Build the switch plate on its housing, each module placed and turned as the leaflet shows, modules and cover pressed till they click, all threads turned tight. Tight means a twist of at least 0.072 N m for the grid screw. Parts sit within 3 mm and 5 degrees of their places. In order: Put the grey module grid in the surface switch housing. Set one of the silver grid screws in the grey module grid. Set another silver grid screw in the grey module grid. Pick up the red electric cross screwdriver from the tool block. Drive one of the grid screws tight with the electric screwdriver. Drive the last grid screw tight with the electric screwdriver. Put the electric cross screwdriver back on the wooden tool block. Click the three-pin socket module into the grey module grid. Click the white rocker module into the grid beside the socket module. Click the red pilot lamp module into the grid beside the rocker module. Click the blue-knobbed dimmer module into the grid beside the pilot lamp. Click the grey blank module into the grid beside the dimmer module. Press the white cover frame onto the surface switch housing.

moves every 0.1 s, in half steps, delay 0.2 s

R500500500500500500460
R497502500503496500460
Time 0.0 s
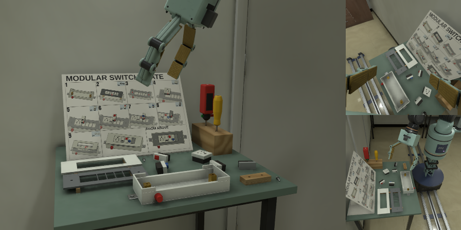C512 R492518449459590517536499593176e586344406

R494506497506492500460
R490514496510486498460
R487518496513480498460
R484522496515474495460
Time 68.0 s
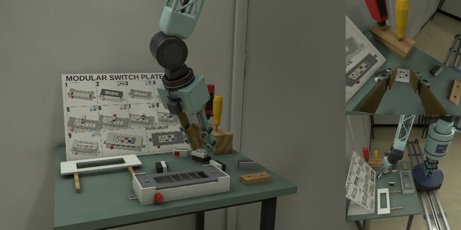C512 R524572488532588536574500433049e545393432

R495482490499538501500
R495484487497540503500
R494486486496540502500
R492486485494538503500
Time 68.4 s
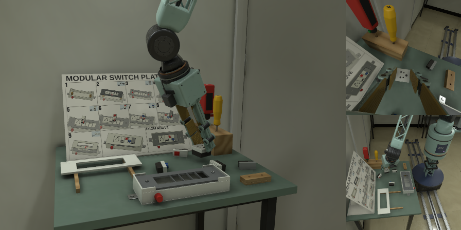C512 R524568486537588528557502418049e546392433

R492488482493538505500
R493490480492540506500
R492490482492538506500
R491490481490538505500
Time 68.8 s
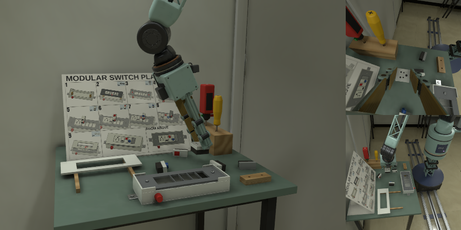C512 R522565483541590517535501406049e547393436

R491490481490538508500
R491492478490540508500
R491492478489538506500
R489492479488538508500
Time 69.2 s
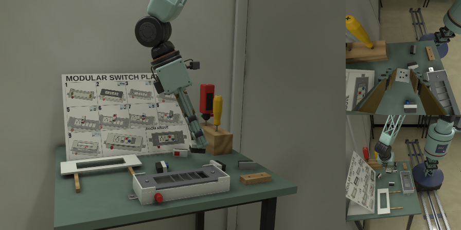C512 R520563479539592499505497400049e550393440

R491494478488538508500
R492494476488538508500
R491494478488538508500
R491494478488538508500
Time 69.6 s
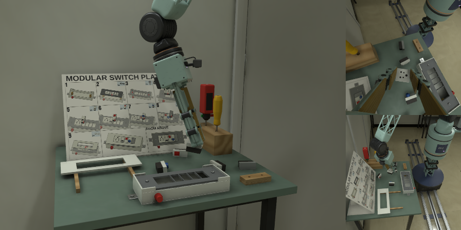C512 R518561474533593483478491403049e553392445

R489494476489540506500
R489494476489540506500
R489494474489538506500
R490494475489538506500
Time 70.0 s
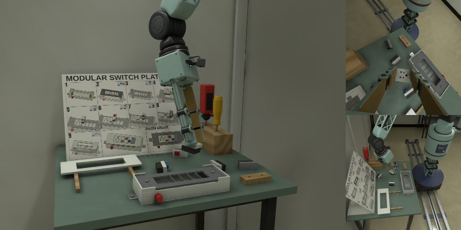C512 R516560469522593470452483414049e558391449

R490494475489538506500
R491494478489538506500
R490496475487540505500
R489496476489540503500
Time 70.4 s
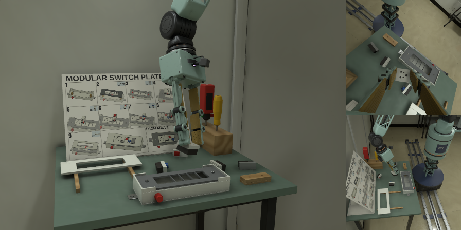C512 R513559463509591459432476431049e562389452

R489496476489538503500
R490496475490538502500
R492496476490538502500
R490496475489538500500
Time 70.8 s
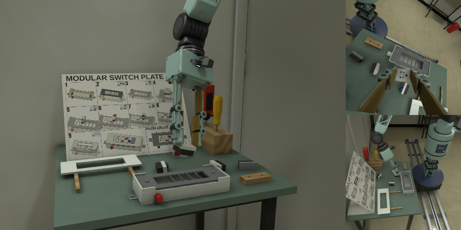C512 R511558458495588452416471455049e566386454

R489496476489538500500
R489498476489538500500
R492498476490538499500
R492498476490538499500
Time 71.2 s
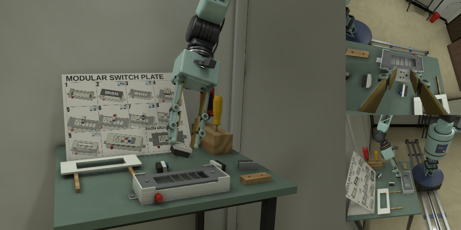C512 R508557453481584450407469482049e569384455

R490498475491538498500
R489498476490538496500
R489498476490538496500
R491500478490536496500
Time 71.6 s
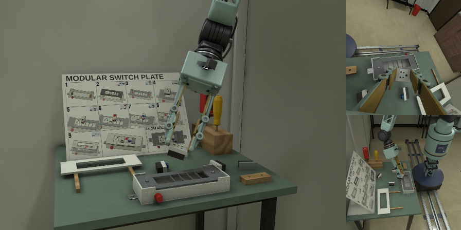C512 R506557448468581451405470511049e571382455

R492498476490536496500
R489500476490536496500
R489500476490538496500
R491502478491538495500
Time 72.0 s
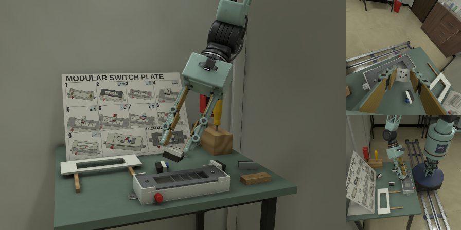C512 R504556443458579455411475538049e571379452

R491500478491536495500
R491500478491536495500
R489502476491536495500
R491504478493538496500
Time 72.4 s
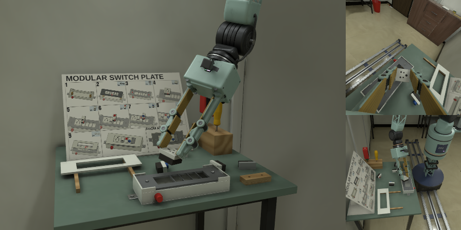C512 R502557438450578463425481563049e570377448

R491506478493538496500
R491506478494538495500
R491508481494536495500
R492512485497532494500
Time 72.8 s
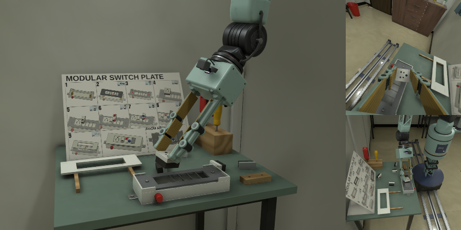C512 R499558433443578473444488582049e566376442

R497514492498524496500
R498512496499514499500
R500508497500506500500
hold
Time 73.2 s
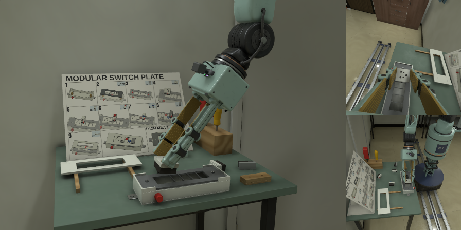C512 R498560430441579483464493593049e562376435

R500500500
hold
hold
R497508500500500497500
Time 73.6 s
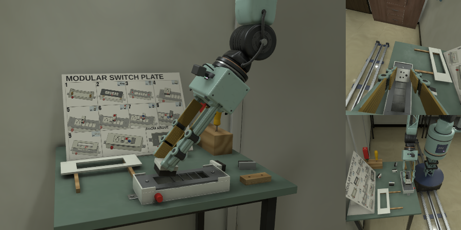C512 R498561430441579485467493594049e560377435

R496514499
R496518499
R499514499
R501510499
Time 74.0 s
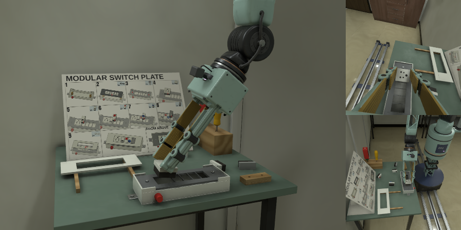C512 R497563430442580485467494594049e559378435

R503506497500500497500
R498506496499500486500
R490510499499500472500
R489514500499500472500
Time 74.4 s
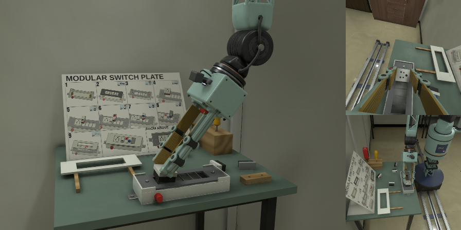C512 R497565430442580485467494594049e558380435

R493516502504502487500
hold
hold
hold
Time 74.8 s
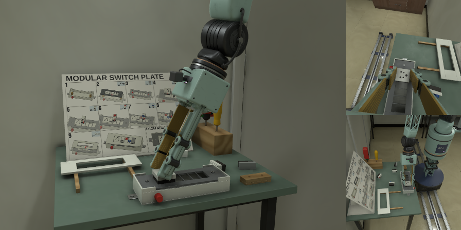C512 R495567430457589485466499594049e556377429

hold
R500504500501500499500
R500508500
R500514500501500499500
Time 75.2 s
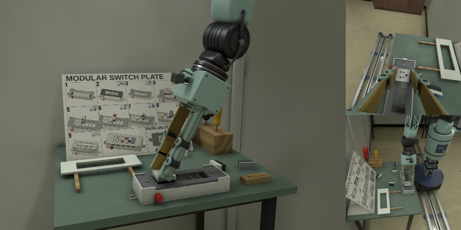C512 R495568430456589484466500594049e556378430

R500516500
R500514500
hold
R500504500
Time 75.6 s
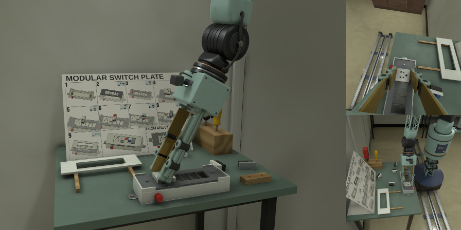C512 R495569430457589485466500594049e555379430

R500498500
R500496500
hold
hold
R499498501
R499500501499500499517
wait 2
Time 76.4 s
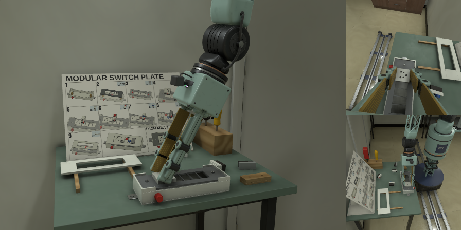C512 R495569430457589485466499594049e555379429

hold
hold
hold
hold
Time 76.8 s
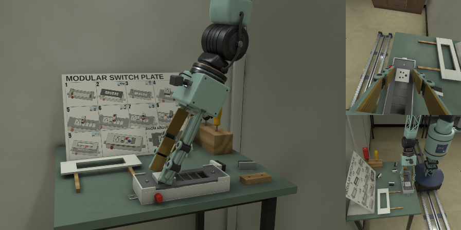C512 R495569430457589485466500594066e555379429

hold
R503490500
R506480503
R516470512501498496500
R522468523502496489503
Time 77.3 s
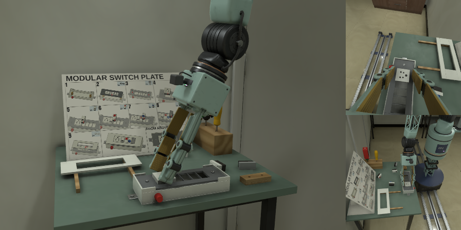C512 R496568430457589485466500594066e556378429

R530476533502496486500
R533486538504496484500
R534494540504498484500
R534496540504498484500
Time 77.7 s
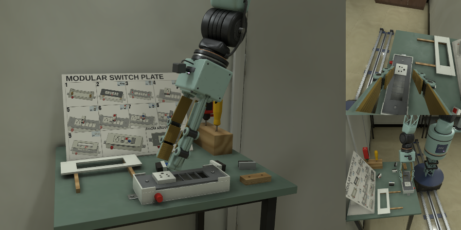C512 R501562435464592485464501593069e561372429

R536500541505496483500
R539502544506496484500
R539504544506498484500
R540506542508498483500
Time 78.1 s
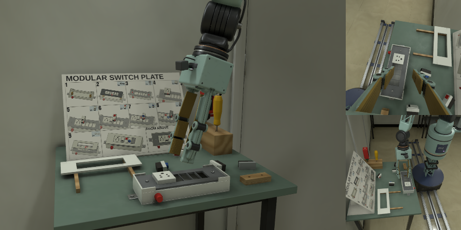C512 R508561444474596486462503592069e565370432

R539506541508496483500
R536506541508496483500
R536510541509498481500
R537512539510498480500
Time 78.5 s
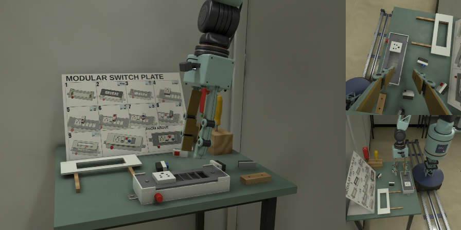C512 R516562452484598490460503591069e567370435

R537514539512498478500
R537518539514498475500
R533522535516498477500
R524524527517498478500
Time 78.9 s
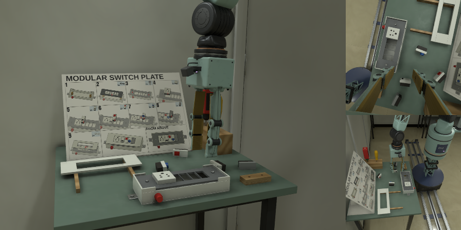C512 R524564461497600495459503591069e567372437

R516524521515498481500
R508520510
R503512503505500494500
R501504499
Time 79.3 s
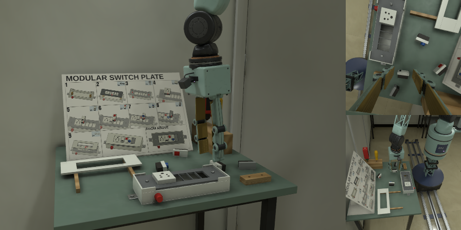C512 R528569466510599503458501591069e562377437

hold
hold
hold
R501514501
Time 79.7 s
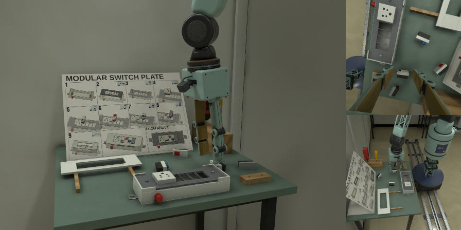C512 R528570466511599505458500591069e560379436

R503528500
R503536500
R503532500
R501524501
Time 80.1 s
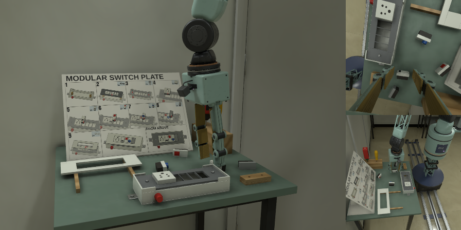C512 R529574466512599505458500591069e558381437

R501518501
hold
R500502500
hold
